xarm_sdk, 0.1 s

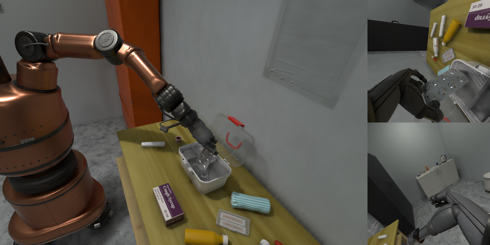R 504 2 360, 62 73 -29, 74 -66 -11, 81, tips 13 -10 103, 18 89 104, 3 90 105, -11 90 102. L 586 652 176, -2 59 -81, -100 -5 -1, 31, tips 13 -10 92, 13 -70 92, 5 -37 55, -8 -35 49. Camera 985 345 589, -75 38 -54, 43 90 3
right.set_servo_cartesian([503.9, 1.8, 359.9, -159.8, -72.2, 28.8])
right.set_gripper_position(850)
right.move_thumb(12.5, -10.3, 103.3)
right.move_index(17.8, 89.0, 104.3)
right.move_middle(3.3, 89.6, 105.3)
right.move_ring(-10.6, 89.9, 102.2)
left.set_servo_cartesian([585.7, 652.3, 175.8, -179.5, 36.3, -86.9])
left.set_gripper_position(331)
left.move_thumb(13.0, -9.5, 91.7)
left.move_index(12.7, -70.3, 91.6)
left.move_middle(5.4, -36.8, 54.6)
left.move_ring(-8.3, -35.0, 49.0)

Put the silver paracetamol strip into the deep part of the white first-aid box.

right.set_servo_cartesian([503.7, 1.6, 360.0, -159.8, -72.2, 28.8])
left.set_servo_cartesian([585.6, 650.5, 162.6, -180.3, 38.3, -84.9])
left.set_gripper_position(172)
left.move_thumb(12.4, -13.9, 90.6)
left.move_index(13.3, -65.1, 90.8)
left.move_middle(5.4, -36.8, 54.8)
left.move_ring(-8.3, -34.5, 49.6)
